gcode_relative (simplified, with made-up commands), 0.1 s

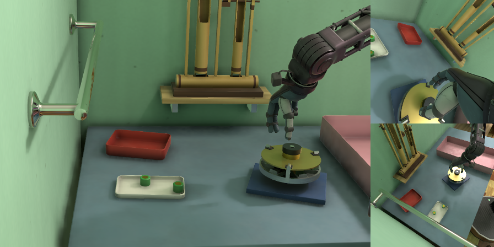R 427 -227 937, -11 8 -99, 85 -52 -14, 51, tips 12 8 105, 20 71 106, 5 71 106, -8 34 56, -18 33 50. Base. Camera -118 772 1373, 59 -72 -36, -76 -64 4

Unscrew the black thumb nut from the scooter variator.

G91 G1 X0.2 Y-0.3 Z-0.4 A0.0 B0.0 C0.0 S51.9
